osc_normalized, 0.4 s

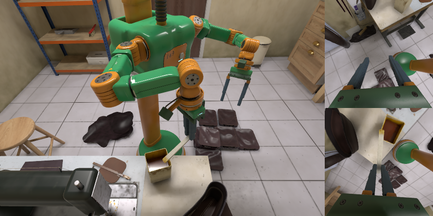R 379 -197 206, 8 5 -100, -97 22 -7, 12. L 372 97 156, 17 -49 -86, -94 -34 1, 60. Camera 555 -475 647, -52 48 -71, 70 72 -3

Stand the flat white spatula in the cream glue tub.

[-0.042, -0.105, 0.025, 0.239, -0.002, -0.316, 1.00, 0.001, 0.002, -0.001, 0.000, 0.000, 0.000, -0.49]
